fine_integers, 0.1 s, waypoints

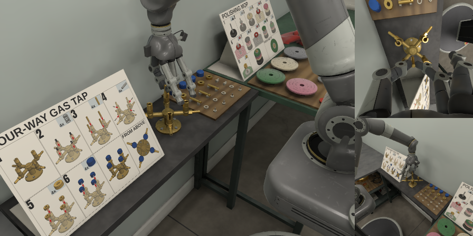R 592 -14 175, -6 1 -100, -98 18 6, 4, tips 0 -16 175, 30 95 176, 0 11 177, -30 105 172. Base. Camera 8 666 727, 49 -62 -61, -79 -62 0
59179,-1410,17490,19891,-23744,-692,427,0,-1628,17494,3034,9476,17650,0,1129,17743,-3034,10508,17219,0,0,0

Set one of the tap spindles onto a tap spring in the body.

59772,-701,17478,21573,-22182,-640,33,0,-438,16971,3034,9466,17657,0,-701,16935,-3034,10781,17033,-5,-1,-5
